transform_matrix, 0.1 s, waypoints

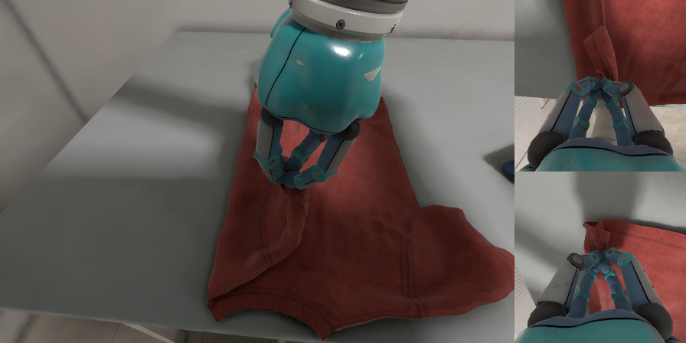R 580 -30 45, 17 37 -91, -74 -56 -37, 0, tips 0 -6 124, 9 0 124, 0 4 122, -5 0 124. L 309 -27 96, 2 14 -99, 61 -78 -10, 1, tips 0 8 124, 8 0 125, 0 -6 125, -9 0 124. Base. Head 0 48. Camera 156 0 262, 67 0 -74, 0 -100 0
right matrix: 0.648 -0.743 0.168 0.580 -0.739 -0.560 0.375 -0.030 -0.185 -0.367 -0.912 0.045; gripper: 0.000; thumb: 0.000 -0.006 0.124; index: 0.009 0.000 0.124; middle: 0.000 0.004 0.122; ring: -0.005 0.000 0.124
left matrix: 0.790 0.613 0.016 0.309 0.605 -0.783 0.143 -0.027 0.100 -0.103 -0.990 0.096; gripper: 0.001; thumb: 0.000 0.008 0.124; index: 0.008 0.000 0.125; middle: 0.000 -0.006 0.125; ring: -0.009 0.000 0.124
base: 0.000 0.000 0.000
head: 0.000 0.836

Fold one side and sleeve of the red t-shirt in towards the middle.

right matrix: 0.650 -0.748 0.134 0.578 -0.719 -0.548 0.428 -0.044 -0.247 -0.374 -0.894 0.037; thumb: 0.000 0.023 0.100; index: -0.029 0.000 0.088; middle: 0.000 -0.030 0.088; ring: 0.032 0.000 0.086
left matrix: 0.786 0.618 0.007 0.299 0.616 -0.784 0.082 -0.067 0.056 -0.060 -0.997 0.066; gripper: 0.000; thumb: 0.000 -0.022 0.100; index: -0.032 0.000 0.085; middle: 0.000 0.033 0.085; ring: 0.030 0.000 0.087
head: 0.000 0.835
